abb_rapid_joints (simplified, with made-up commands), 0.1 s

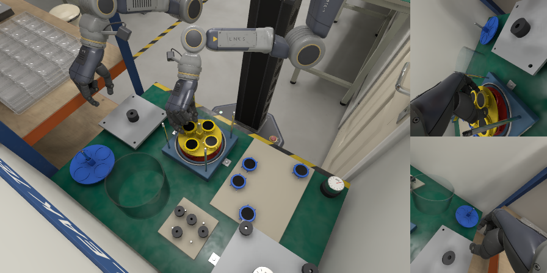R joints -5 22 12 90 4 -74 -5, 559 -205 173, 0 9 -100, 100 -1 0, 22, tips 15 21 125, 15 72 126, 6 44 74, -10 40 66, -21 40 59. L joints -17 18 -38 78 -31 -81 38, 461 11 90, 7 42 -91, -99 17 0, 25, tips 16 -19 125, 15 -74 125, 6 -45 62, -10 -43 56, -22 -42 51. Torso joints 719. Base. Camera 783 305 691, -44 -32 -84, -56 83 -2
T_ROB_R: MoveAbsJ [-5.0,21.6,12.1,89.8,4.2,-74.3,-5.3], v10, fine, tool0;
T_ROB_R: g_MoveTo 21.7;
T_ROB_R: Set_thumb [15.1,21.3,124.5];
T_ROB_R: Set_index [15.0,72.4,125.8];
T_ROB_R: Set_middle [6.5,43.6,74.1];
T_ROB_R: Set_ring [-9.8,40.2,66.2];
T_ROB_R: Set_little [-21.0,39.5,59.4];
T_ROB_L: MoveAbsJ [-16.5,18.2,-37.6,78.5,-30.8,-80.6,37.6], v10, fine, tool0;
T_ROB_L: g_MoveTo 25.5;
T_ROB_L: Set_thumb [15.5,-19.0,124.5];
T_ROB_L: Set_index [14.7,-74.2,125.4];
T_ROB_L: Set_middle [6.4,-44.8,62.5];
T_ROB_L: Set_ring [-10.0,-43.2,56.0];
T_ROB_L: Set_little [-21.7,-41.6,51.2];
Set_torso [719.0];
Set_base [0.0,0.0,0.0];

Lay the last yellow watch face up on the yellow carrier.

T_ROB_R: g_MoveTo 21.5;
T_ROB_R: Set_thumb [15.0,21.1,124.6];
T_ROB_R: Set_index [14.8,72.9,125.7];
T_ROB_R: Set_middle [6.3,43.7,74.0];
T_ROB_R: Set_ring [-9.9,40.2,66.0];
T_ROB_R: Set_little [-21.2,39.5,59.5];
T_ROB_L: MoveAbsJ [-16.5,18.0,-37.6,77.5,-31.1,-79.5,38.3], v60, fine, tool0;
T_ROB_L: g_MoveTo 10.3;
T_ROB_L: Set_thumb [15.6,-26.8,123.5];
T_ROB_L: Set_index [15.4,-66.7,124.3];
T_ROB_L: Set_middle [6.4,-44.8,63.3];
T_ROB_L: Set_ring [-10.1,-43.5,55.9];
T_ROB_L: Set_little [-21.3,-41.6,51.2];
